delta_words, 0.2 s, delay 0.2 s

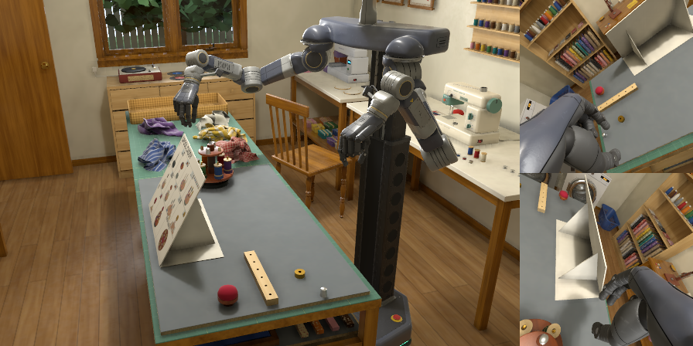R -264 549 1778, -1 100 0, -33 0 -94, 33, tips 15 23 125, 24 70 126, 6 71 126, -10 40 66, -21 39 59. L 255 525 1310, 0 100 0, 94 0 35, 19, tips 15 -23 124, 15 -70 125, 7 -43 74, -10 -40 66, -21 -39 59. Base. Camera 841, -1 39 92, 100 2 0

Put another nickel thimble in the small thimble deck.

R left 38 down 76 away 76 ccw 2 open 1t500500500i500500500m500501500r500500500l500500499 L right 0 tipaway 0 open 1t500500500i500500500m500500500r500500500l500500500 B500500500
